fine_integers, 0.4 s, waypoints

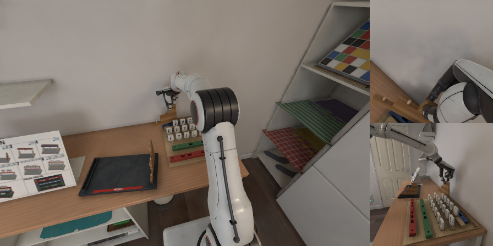R 826 52 185, 6 2 -100, 98 18 6, 0, tips 21 52 176, 23 80 178, 10 62 91, -14 58 81, -31 59 73. Base. Camera 24 137 753, 73 -18 -66, -23 -97 0
82622,5182,18505,19862,23897,771,0,2087,5244,17621,2282,7988,17752,959,6203,9120,-1426,5841,8104,-3072,5888,7332,0,0,0

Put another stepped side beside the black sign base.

77923,14438,18971,17194,26299,967,0,2305,6829,17117,2559,6540,17273,957,6356,8916,-1418,6040,7973,-3032,5917,7254,30,-2,-11
